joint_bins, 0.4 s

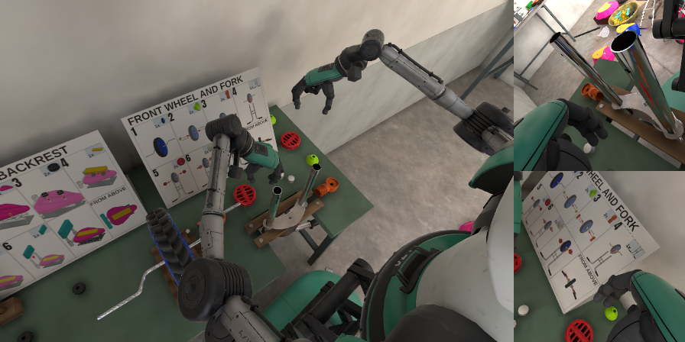R joints 40 56 -25 101 73 -76 -1, 517 -273 231, -12 8 -99, 88 47 -7, 65, tips 15 6 124, 24 85 126, 6 88 125, -10 41 66, -21 39 60. L joints 59 8 -54 66 80 -92 -77, 463 -44 133, 0 4 -100, 56 83 3, 36, tips 15 -21 124, 24 -73 125, 6 -72 125, -10 -40 66, -22 -40 60. Torso joints 282. Base. Camera 193 259 804, 38 -39 -84, -65 -75 5

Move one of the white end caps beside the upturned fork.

114 119 119 134 137 140 80 106 128 134 128 128 123 128 128 122 128 128 128 128 128 128 128 126 169 150 186 141 110 165 96 128 128 128 128 128 128 128 128 128 128 128 128 128 128 128 128 128 128 128
